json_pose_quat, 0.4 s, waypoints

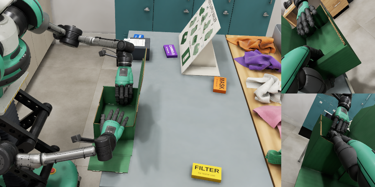R 457 -112 809, -9 47 -88, 14 88 46, 27, tips 50 105 74, 26 141 100, 5 154 102, -18 145 97, -40 123 85. L 473 119 825, 0 -6 -100, -4 100 -6, 27, tips 16 -40 122, 21 -81 126, 4 -83 125, -13 -84 122, -27 -81 109. Base. Camera 638 -1042 1719, -5 80 -60, 100 8 2
{"right": {"position": [0.457, -0.112, 0.809], "rotation": [0.062, -0.058, -0.967, -0.241], "gripper": 0.027, "thumb": [0.050, 0.105, 0.074], "index": [0.026, 0.141, 0.100], "middle": [0.005, 0.154, 0.102], "ring": [-0.018, 0.145, 0.097], "little": [-0.040, 0.123, 0.085]}, "left": {"position": [0.473, 0.119, 0.825], "rotation": [0.002, 0.018, -0.999, 0.030], "gripper": 0.027, "thumb": [0.016, -0.040, 0.122], "index": [0.021, -0.081, 0.126], "middle": [0.004, -0.083, 0.125], "ring": [-0.013, -0.084, 0.122], "little": [-0.027, -0.081, 0.109]}, "base": [0.000, 0.000, 0.000]}

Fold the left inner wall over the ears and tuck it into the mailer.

{"right": {"position": [0.455, -0.112, 0.796], "rotation": [0.069, -0.059, -0.967, -0.239], "gripper": 0.029, "thumb": [0.050, 0.104, 0.076], "index": [0.026, 0.144, 0.096], "ring": [-0.018, 0.145, 0.098], "little": [-0.040, 0.122, 0.086]}, "left": {"position": [0.474, 0.120, 0.824], "rotation": [0.003, 0.018, -0.999, 0.030], "gripper": 0.000, "thumb": [0.020, -0.074, 0.103], "index": [0.021, -0.055, 0.120], "middle": [0.004, -0.068, 0.122], "ring": [-0.012, -0.074, 0.121], "little": [-0.027, -0.078, 0.110]}}
